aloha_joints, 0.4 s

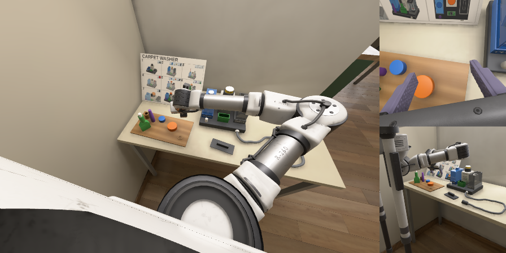R joints 42 101 -94 133 -119 70 77, 681 188 897, 52 20 -83, 36 -93 0, 83. Torso joints 596. Base. Camera 241 21 1380, 58 17 -80, 28 -96 0
[0.739, 1.755, -1.638, 2.314, -2.070, 1.214, 1.350, 0.76, 0.596, 0.000, 0.000, 0.000]

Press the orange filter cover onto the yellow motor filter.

[0.607, 1.658, -1.768, 2.311, -2.238, 1.148, 1.328, 0.76, 0.596, 0.000, 0.000, 0.000]
